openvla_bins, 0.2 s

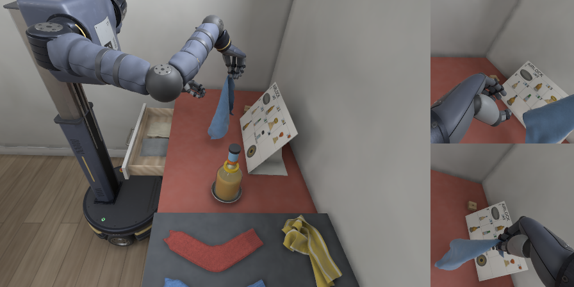R 69 -282 916, 6 80 60, 73 -44 52, 0, tips 16 45 125, 22 55 127, 4 50 126, -13 47 122, -28 49 109. L -75 -254 1141, 77 62 -11, -54 55 -64, 30, tips 15 -25 125, 21 -69 125, 4 -69 126, -13 -70 121, -28 -71 109. Base. Camera 1572, 8 -72 -69

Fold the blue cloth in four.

127 127 129 129 110 115 0 128 128 128 128 128 128 128 128 128 128 128 128 128 128 128 128 128 128 128 128 128 78 128 128 128 128 128 128 128 128 128 128 128 128 128 128 128 128 128 128
